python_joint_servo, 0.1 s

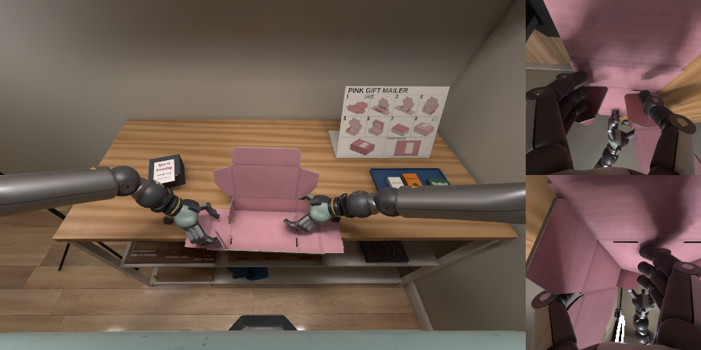R joints 76 52 -124 102 -2 7 -40, 508 -110 42, 26 72 -65, -97 20 -16, 67, tips 0 -43 145, 23 43 146, 0 42 146, -23 42 146. L joints 78 56 -114 103 -35 14 -48, 449 167 43, -4 -59 -81, 100 -5 -1, 70, tips 0 45 145, 23 -43 147, 0 -43 147, -23 -44 147. Torso joints 797. Base. Camera 129 0 718, 63 0 -78, 0 -100 0
right.servo_j([1.332, 0.902, -2.168, 1.773, -0.042, 0.117, -0.705])
right.gripper.move(0.067)
right.move_thumb(0.000, -0.043, 0.145)
right.move_index(0.023, 0.043, 0.146)
right.move_middle(0.000, 0.042, 0.146)
right.move_ring(-0.023, 0.042, 0.146)
left.servo_j([1.358, 0.978, -1.989, 1.797, -0.603, 0.240, -0.842])
left.gripper.move(0.070)
left.move_thumb(0.000, 0.045, 0.145)
left.move_index(0.023, -0.043, 0.147)
left.move_middle(0.000, -0.043, 0.147)
left.move_ring(-0.023, -0.044, 0.147)
torso.move(0.797)
base.move(0.000, 0.000, 0.000)

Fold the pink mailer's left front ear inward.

right.servo_j([1.304, 0.896, -2.171, 1.766, -0.011, 0.093, -0.724])
right.gripper.move(0.066)
right.move_thumb(0.000, -0.041, 0.144)
right.move_index(0.023, 0.053, 0.148)
right.move_ring(-0.023, 0.041, 0.146)
left.servo_j([1.338, 0.902, -1.958, 1.798, -0.598, 0.187, -0.779])
left.move_thumb(0.000, 0.045, 0.144)
left.move_middle(0.000, -0.042, 0.147)
left.move_ring(-0.023, -0.042, 0.146)
